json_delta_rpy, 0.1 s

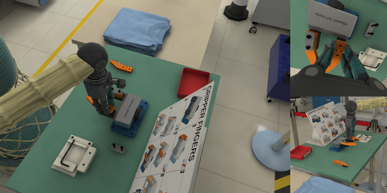R 764 -23 95, 4 0 -100, 3 -100 0, 25. Camera 1060 -401 787, -21 55 -81, 92 38 2

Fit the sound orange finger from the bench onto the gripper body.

{"arm": {"position": {"x": 0.0, "y": -0.1, "z": -2.5}, "grip": 0.00}}
